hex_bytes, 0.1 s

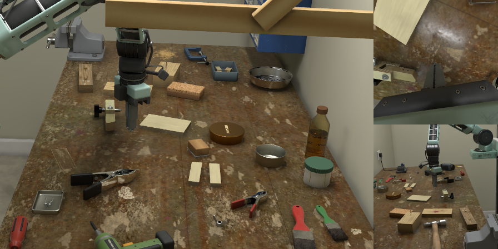R -107 694 1510, 0 100 0, 56 0 -83, 2. Camera 1651, 2 41 91, 100 -6 0

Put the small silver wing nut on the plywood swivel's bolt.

82673873F7FF8046A4FFF
